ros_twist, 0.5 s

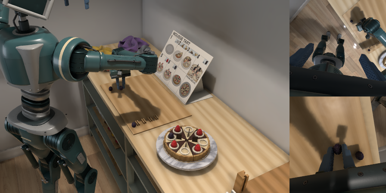R 422 -199 54, 0 0 -100, -68 73 0, 20. L 352 -18 520, 0 0 -100, 0 -100 0, 110. Base. Camera -751 -914 928, 74 36 -57, 43 -90 0

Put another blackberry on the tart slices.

right_twist: {linear: {x: -0.083, y: -0.191, z: 0.079}, angular: {x: 0.00, y: 0.00, z: 0.00}}
right_gripper: {position: 0.019}
left_twist: {linear: {x: 0.000, y: 0.000, z: 0.000}, angular: {x: 0.00, y: 0.00, z: 0.00}}
left_gripper: {position: 0.110}
cmd_vel: {linear: {x: 0.000, y: 0.000}, angular: {z: 0.000}}
